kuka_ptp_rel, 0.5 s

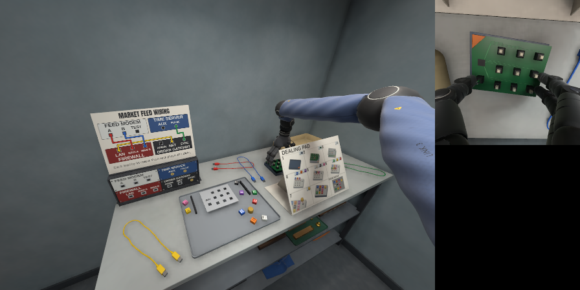R joints 108 20 -130 56 -72 33 5, 1005 -300 54, -3 1 -100, -49 87 2, 122, tips 0 -74 177, 15 71 178, -15 69 178. Torso joints 549. Base. Camera 150 5 594, 88 11 -46, 12 -99 0

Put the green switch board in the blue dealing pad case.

PTP_REL {A1 -0.13, A2 0.00, A3 0.01, A4 -0.07, A5 0.06, A6 -0.04, A7 -0.03}
GRIP(106.8)
